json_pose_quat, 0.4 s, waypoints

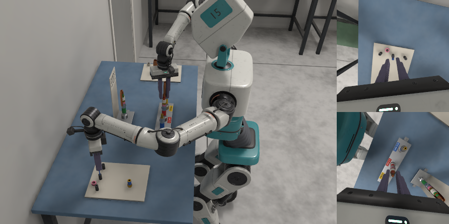R 338 5 1011, 0 0 -100, 91 42 0, 23. L 532 447 938, 0 0 -100, 41 -91 0, 24. Base. Camera 78 1370 2008, 13 -77 -62, -98 -18 1
{"right": {"position": [0.338, 0.005, 1.011], "rotation": [0.000, -0.536, -0.844, -0.001], "gripper": 0.023}, "left": {"position": [0.532, 0.447, 0.938], "rotation": [0.001, -0.978, -0.209, -0.001], "gripper": 0.024}, "base": [0.000, 0.000, 0.000]}

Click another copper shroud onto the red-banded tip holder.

{"right": {"position": [0.339, 0.001, 1.050], "rotation": [0.001, -0.453, -0.891, -0.001]}}
